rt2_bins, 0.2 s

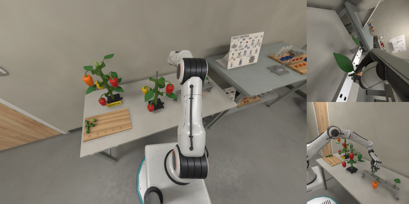R 663 -239 157, -41 -15 -90, 24 -97 6, 0, tips 22 53 175, 23 80 177, 9 62 95, -14 58 84, -30 58 76. Base. Camera 16 149 802, 60 -6 -80, -9 -100 0

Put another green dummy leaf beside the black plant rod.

0 128 128 135 128 128 128 255 128 128 128 128 128 128 128 128 127 127 128 127 128 129 127 128 128 128
